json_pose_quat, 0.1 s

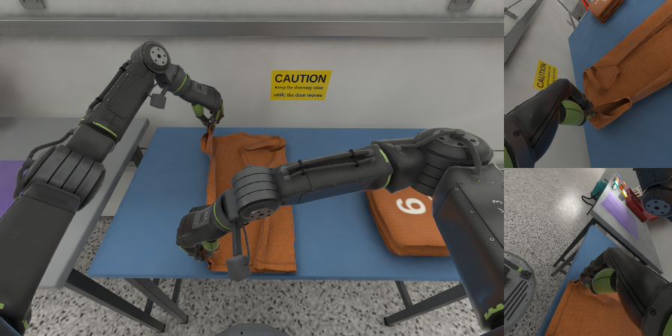R 293 100 807, 0 0 -100, 4 100 0, 0, tips 14 40 125, 22 52 126, 3 50 127, -12 47 122, -28 49 109. L 642 119 876, 19 1 -98, -9 100 -1, 0, tips 15 -41 125, 21 -48 125, 3 -49 126, -13 -47 122, -28 -49 109. Base. Head 0 47. Camera 103 1 1273, 68 0 -73, 0 -100 0
{"right": {"position": [0.293, 0.100, 0.807], "rotation": [0.002, -0.018, -1.000, 0.000], "gripper": 0.000, "thumb": [0.014, 0.040, 0.125], "index": [0.022, 0.052, 0.126], "middle": [0.003, 0.050, 0.127], "ring": [-0.012, 0.047, 0.122], "little": [-0.028, 0.049, 0.109]}, "left": {"position": [0.642, 0.119, 0.876], "rotation": [0.093, -0.047, 0.994, 0.001], "gripper": 0.000, "thumb": [0.015, -0.041, 0.125], "index": [0.021, -0.048, 0.125], "middle": [0.003, -0.049, 0.126], "ring": [-0.013, -0.047, 0.122], "little": [-0.028, -0.049, 0.109]}, "base": [0.000, 0.000, 0.000], "head": [0.002, 0.819]}

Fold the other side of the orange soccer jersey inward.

{"right": {"position": [0.293, 0.095, 0.808], "rotation": [0.002, -0.018, -1.000, 0.001], "thumb": [0.020, 0.080, 0.103], "index": [0.019, 0.029, 0.115], "middle": [0.005, 0.036, 0.119]}, "left": {"position": [0.643, 0.100, 0.880], "rotation": [0.101, -0.036, 0.994, 0.004], "thumb": [0.020, -0.080, 0.102], "index": [0.018, -0.027, 0.114], "middle": [0.005, -0.036, 0.119], "little": [-0.027, -0.049, 0.109]}, "head": [0.000, 0.820]}
